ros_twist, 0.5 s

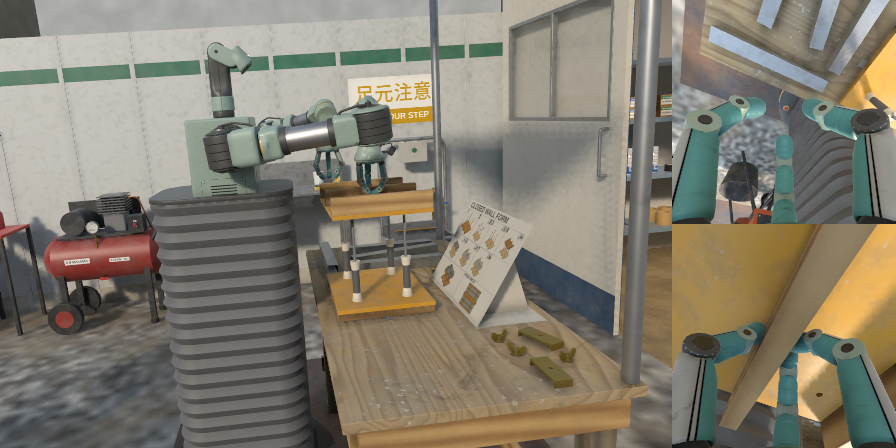R 438 -7 301, 0 3 -100, -2 -100 -3, 14, tips 0 -27 147, 9 7 142, -1 7 145. L 350 424 314, 0 0 -100, 82 -57 0, 41, tips 0 28 146, 25 -14 147, -25 -14 147. Base. Camera 196 -1529 537, 8 97 -21, 99 -10 -7

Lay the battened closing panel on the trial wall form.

right_twist: {linear: {x: 0.000, y: 0.000, z: -0.031}, angular: {x: 0.00, y: 0.00, z: 0.00}}
right_gripper: {position: 0.000}
right_thumb: {thumb_x: 0.000, thumb_y: 0.000, thumb_z: 0.000}
right_index: {index_x: 0.000, index_y: 0.000, index_z: 0.000}
right_middle: {middle_x: 0.000, middle_y: 0.000, middle_z: 0.000}
left_twist: {linear: {x: 0.000, y: 0.000, z: 0.000}, angular: {x: 0.00, y: 0.00, z: 0.00}}
left_gripper: {position: 0.041}
left_thumb: {thumb_x: 0.000, thumb_y: 0.000, thumb_z: 0.000}
left_index: {index_x: 0.000, index_y: 0.000, index_z: 0.000}
left_middle: {middle_x: 0.000, middle_y: 0.000, middle_z: 0.000}
cmd_vel: {linear: {x: 0.000, y: 0.000}, angular: {z: 0.000}}
